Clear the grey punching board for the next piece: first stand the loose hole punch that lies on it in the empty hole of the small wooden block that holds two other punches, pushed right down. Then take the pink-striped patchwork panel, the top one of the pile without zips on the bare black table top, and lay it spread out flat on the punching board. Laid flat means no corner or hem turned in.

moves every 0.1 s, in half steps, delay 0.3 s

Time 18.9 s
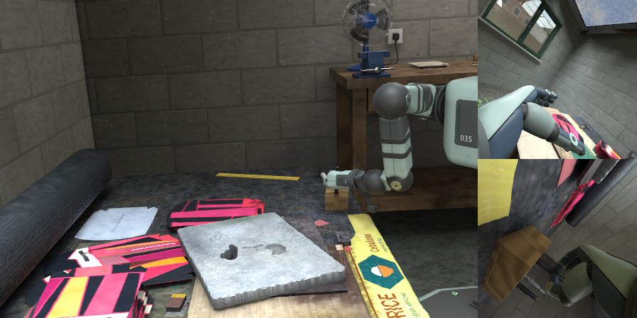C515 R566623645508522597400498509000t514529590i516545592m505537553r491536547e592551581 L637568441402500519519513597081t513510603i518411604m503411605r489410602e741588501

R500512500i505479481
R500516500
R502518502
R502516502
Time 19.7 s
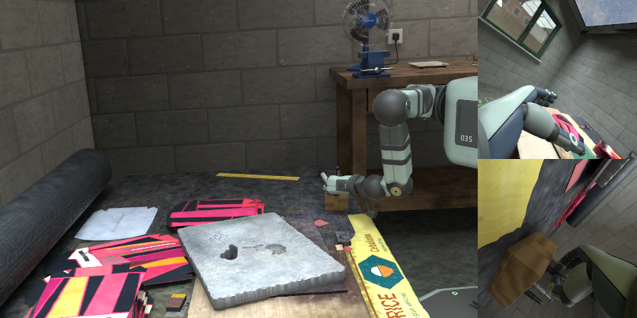C515 R566627645508522597400497509000t511530590i516545592m505538552r491536547e591555581 L637568441402500519519513597081t513510603i518411604m503411605r489410602e741587501

R502498502t502506497i501493496
R502496500t499500500i500499500
R502496498t499500500i500501500
R502496498t500500499
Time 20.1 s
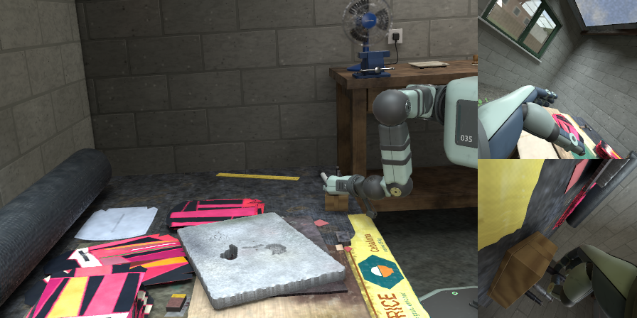C515 R566627644508522597400498509000t512530590i516545592m505538552r491536547e591555581 L637568441402500519519513597081t513510603i518411604m503411605r489410602e741588501

R501494496t500500499i500500499
R499492494t500498499i500502499
R500490492t501494500i500508499m500499503r500499502
R499484487t501490501i499512499m500499505r500498505
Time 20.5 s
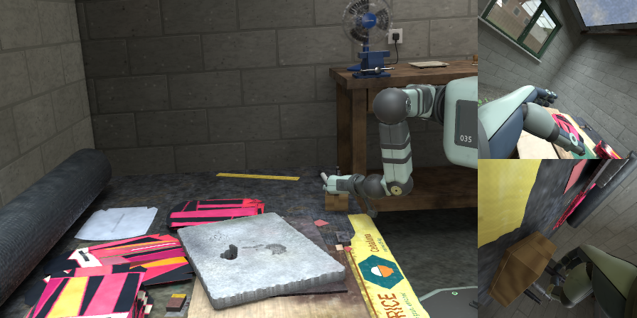C515 R566627644508522597400498509003t511527590i515547593m505538552r491536547e592554580 L637568441402500519519513597081t513510603i518411604m503411605r489410602e741588501

R498474483t501489502i498512499r500498506
R494458482496500499500t500489501i498511500m500500505r500499505
R485448482492500500500t500490502i498511500m500500505r500500504e507438516
R472454490485500503500t501489505i499511502
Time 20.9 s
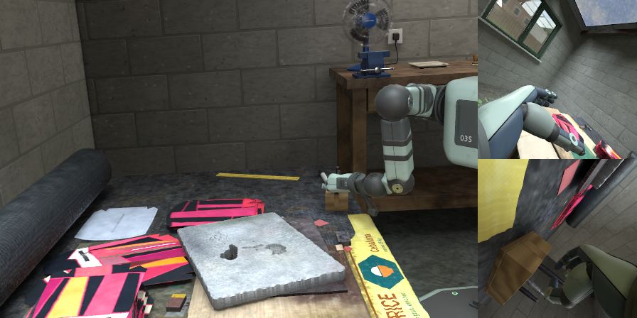C515 R566624642508522597400498509011t512522590i515554592m505537555r492535549e593551580 L637568441402500519519513597081t513510603i518411604m503411605r489410602e741588501

R458466495479502504500t500489509i499511506m500500503
R445480500472502504500t501489511i500511510
R436488502466502505500t501489508i500509511
R433492506464502504500t501491504i500509507
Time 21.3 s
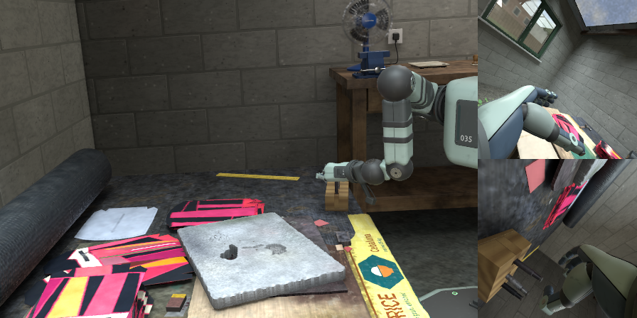C515 R562615638508528596400498509031t512509593i513568592m505537561r492534555e594539583 L637568441402500519519513597081t513510603i518411604m503411605r489410602e741588501

R433492506464502504500t500493500i501507502
R433492506464502504500t499495499i500506499
R433494506466500505500i500504499
R433496506464500506500
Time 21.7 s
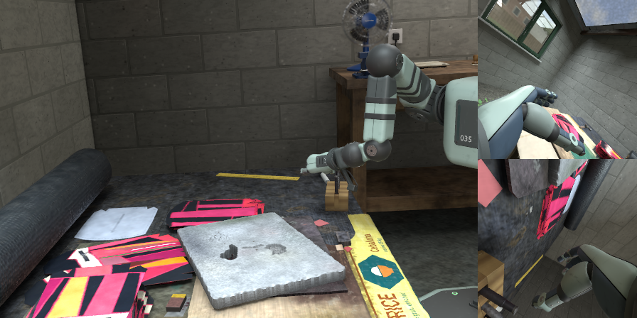C515 R549612637508549587401497511053t513494604i512583604m505537562r492534555e589526595 L637568441402500519519513597081t513510603i518411604m503411605r489410602e741588501

R433500506464502506500
R433508508464502504500
R433514508464502504500
R433520508464502504500
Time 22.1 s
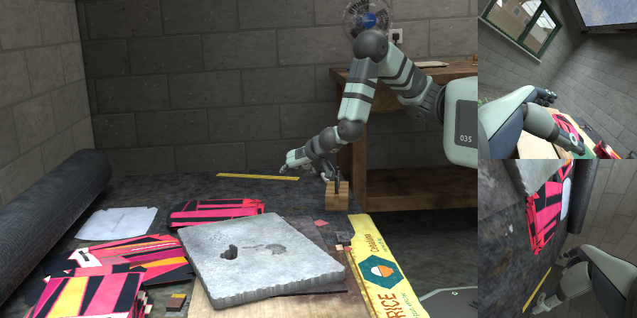C515 R534612637507571570401497513061t512489603i512589604m505537562r492534555e584518610 L637568441402500519519513597081t513510603i518411604m503411605r489410602e741588501

R435522506464502504500
R435526506464502504500
R435528506464500506500
R433528506464500506500
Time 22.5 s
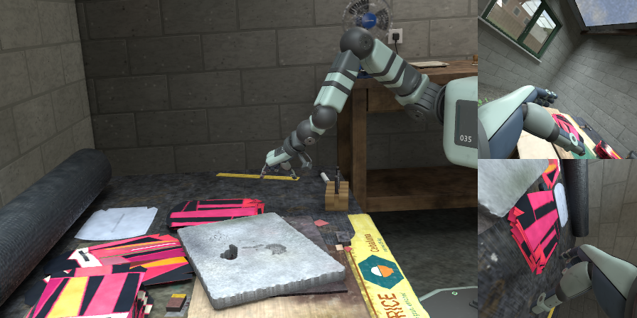C515 R519615638506587549401497516061t512489603i512589604m505537562r492534555e578518625 L637568441402500519519513597081t513510603i518411604m503411605r489410602e741588501

R435526508464502504500
R441524508468502505500
R450522505472502504500
R460516504479502504500
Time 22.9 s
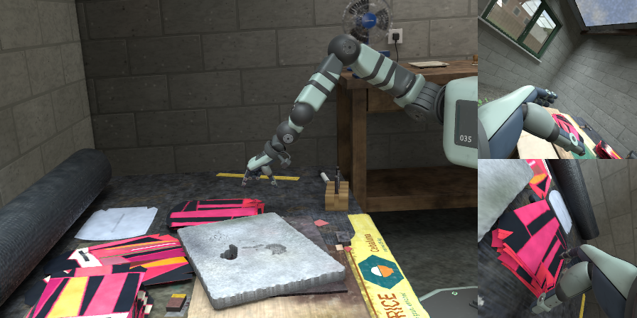C515 R505622638503597524402498518061t512489603i512589604m505537562r492534555e572523639 L637568441402500519519513597081t513510603i518411604m503411605r489410602e741588501

R472512504483500502500
R485504503
R496500501
R502498500500500502500
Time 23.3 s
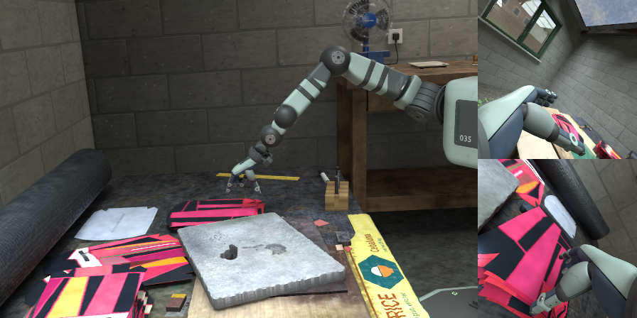C515 R493627639501600504402500520061t512489603i512589604m505537562r492534555e568531647 L637568441402500519519514597081t513510603i518411604m503411605r489410602e741588501

R502498500
hold
hold
hold
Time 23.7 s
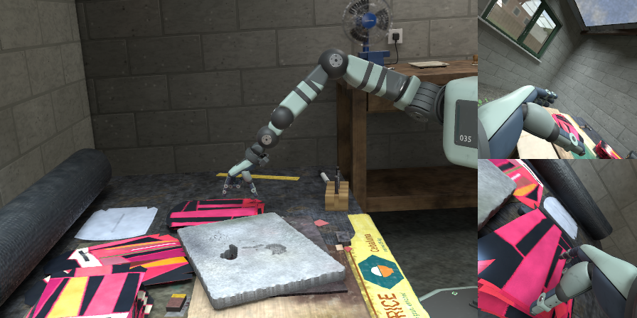C515 R491627639500600500402500520061t512489603i512589604m505537562r492534555e567532649 L637568441402500519519513597081t513510603i518411604m503411605r489410602e741588501

R502500498
hold
hold
hold
Ri501500500
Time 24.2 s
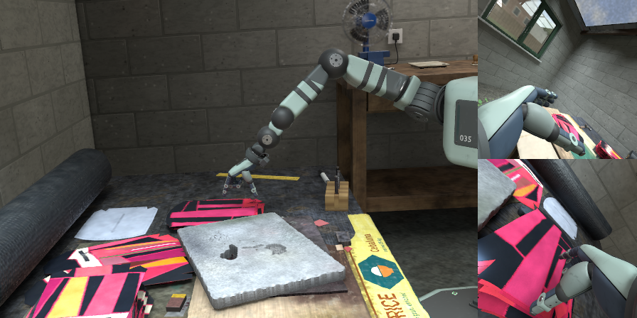C515 R491627638499600500402499520061t512489603i512589604m505537562r492534555e567532649 L637568441402500519519513597081t513510603i518411604m503411605r489410602e741588501

Ri502500500m499500510
Ri505500500m499511529
Ri506500501m499537540
Rm501549531
Ri503500500m501540514
Ri501500500m501522501
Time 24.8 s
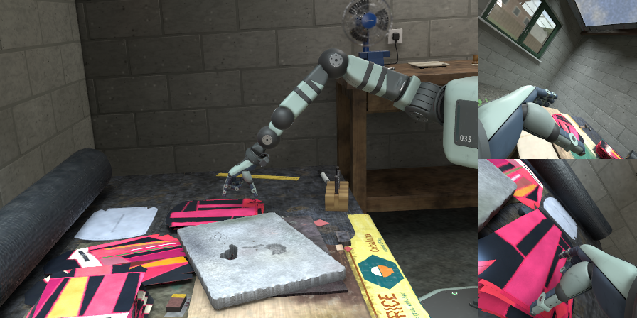C515 R491627638499600500402499520063t512489603i516589604m504541583r492534555e567532649 L637568441402500519519513597081t513510603i518411604m503411605r489410602e741588501

hold
hold
R504508499t500503501i500493501m500496500
R508518493t500505501i500492501m500494500
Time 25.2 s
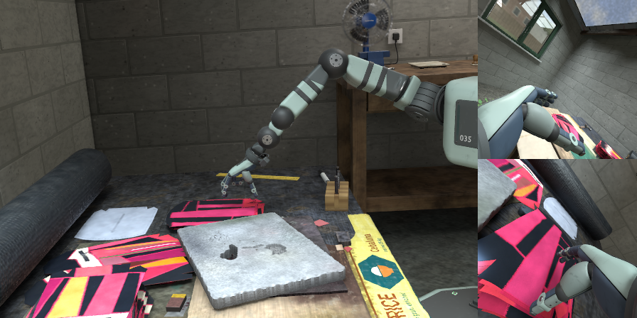C515 R491627638499600500402499520081t512489603i520589604m505587605r492534555e567532649 L637568441402500519519513597081t513510603i518411604m503411605r489410602e741588501

R510528492500502500500i500493500m500494500
R510532492t500504500i500496500m500494500
R508528493t500505500
R505522497t500506501i500497500
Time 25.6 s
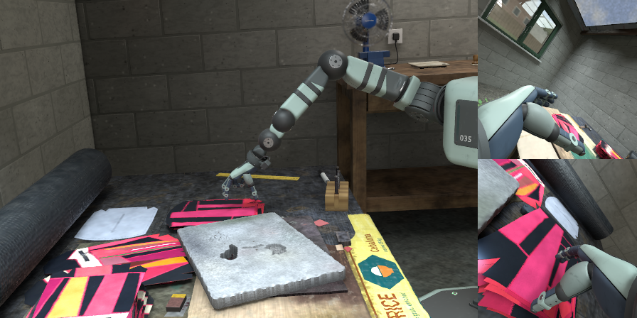C515 R492630637499600500402499520078t512493604i520582605m505584605r492534555e567533648 L637568441402500519519513597081t513510603i518411604m503411605r489410602e741588501

R502516500t500503500i501500500
R502512500i500501500
hold
hold
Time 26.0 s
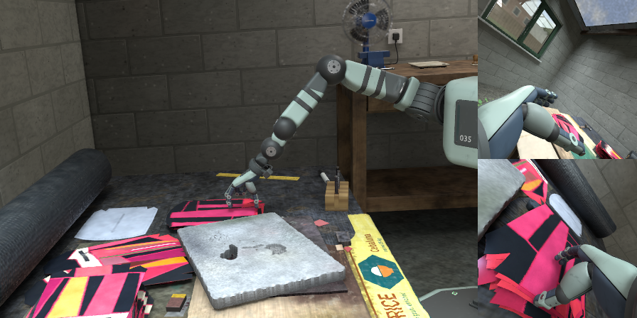C515 R494636636499600500402499521068t512499605i520578605m505580605r492534555e565536646 L637568441402500519519513597081t513510603i518411604m503411605r489410602e741588501

hold
R500500502
hold
R502502502
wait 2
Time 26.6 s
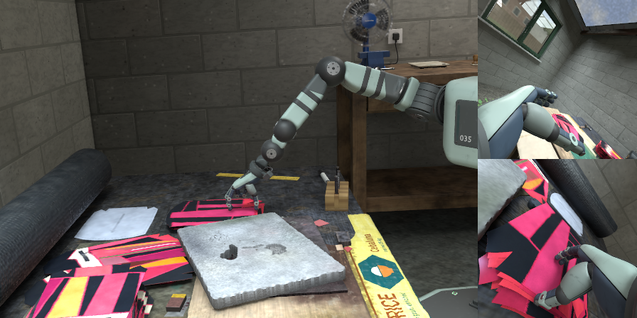C515 R494637636499600500402499521068t512499604i520580605m505579605r492534555e565538646 L637568441402500519519513597081t513510603i518411604m503411605r489410602e741588501

R502500500
R502502500
hold
R502500502
R505500503
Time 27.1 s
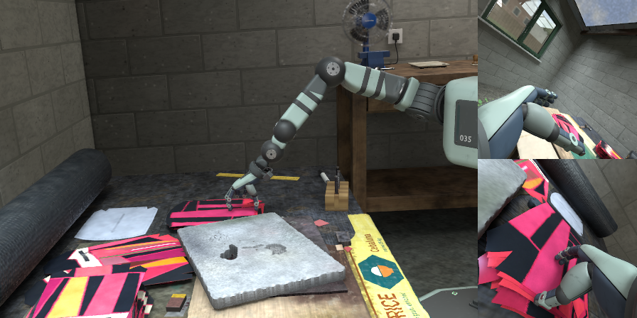C515 R494637636499600500402499521068t512499604i520580605m505579605r492534555e565538646 L637568441402500519519513597081t513510603i518411604m503411605r489410602e741588501

R513500505
R519500506
R523500507
R523500505
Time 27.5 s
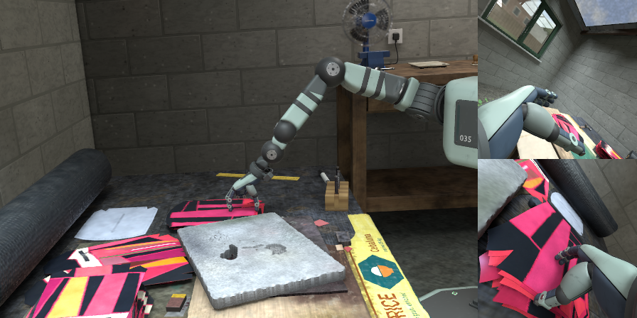C515 R494638636499600500402499521068t512499604i520580605m505579605r492534555e565538646 L637568441402500519519513597081t513510603i518411604m503411605r489410602e741588501

R525500506
R525500508
R525502508
R523502507
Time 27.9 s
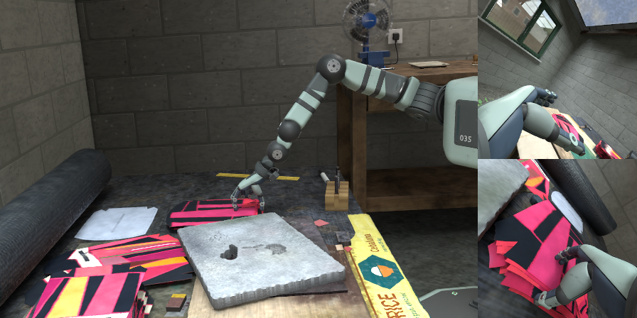C515 R499638637499600500402499521068t512499604i520580605m505580605r492534555e566536648 L637568441402500519519514597081t513510603i518411604m503411605r489410602e741588501

R523500507
R521502507
R517502506
R513502505500500498500
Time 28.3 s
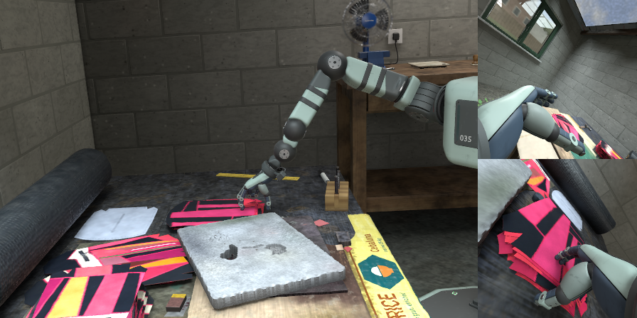C515 R504638638499600500402499520069t512499604i520580605m505580605r492534555e567534650 L637568441402500519519513597081t513510603i518411604m503411605r489410602e741588501

R509500504m500498501
Rm500497501
hold
Rm499496500
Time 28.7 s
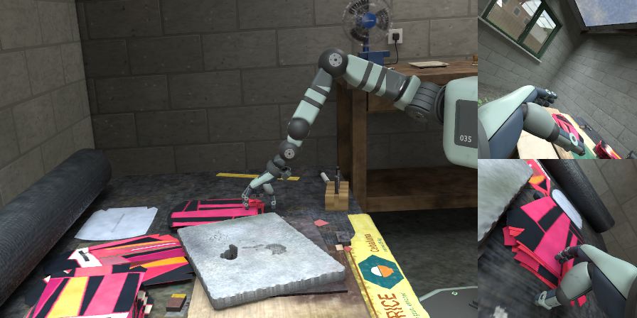C515 R507638639499600500402499520069t512499604i520580605m506582605r492534555e568532652 L637568441402500519519513597081t513510603i518411604m503411605r489410602e741588501

R502502500
R500498500
R498494500
R491490494
R481488484
R473488474500498500500m500501500
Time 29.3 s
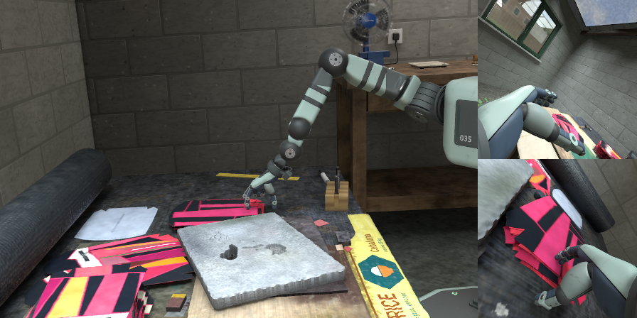C515 R508638639500600500402500520069t512499604i520580605m505580605r492534555e568532652 L637568441402500519519513597081t513510603i518411604m503411605r489410602e741588501

R468494470m501502500
R466498470498498500500
R473500476498498500500
R481502484
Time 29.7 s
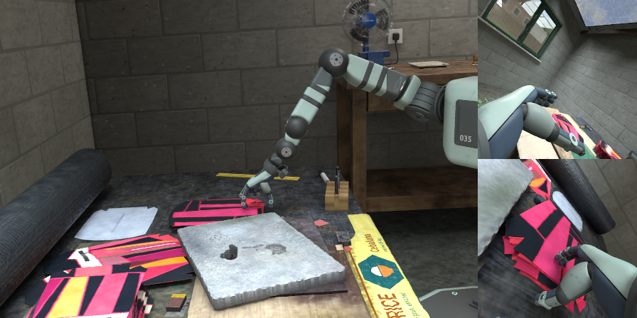C515 R504636636500600500402500520067t512499604i520580605m505578605r492534555e567532649 L637568441402500519519513597081t513510603i518411604m503411605r489410602e741588501

R491506494
R500506500
R502502500
hold
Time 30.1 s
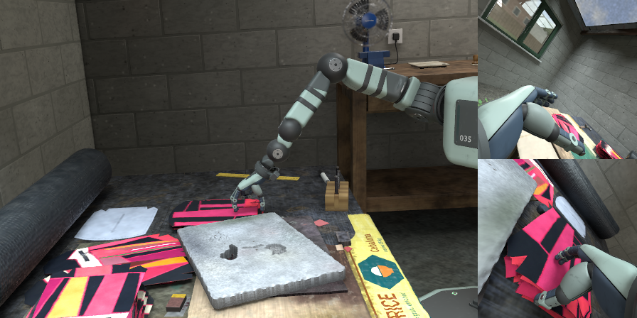C515 R498636630500600500402500519068t512499604i520580605m506579605r492534555e565535644 L637568441402500519519513597081t513510603i518411604m503411605r489410602e741588501

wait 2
R500500502
R500502502
R502504502
hold
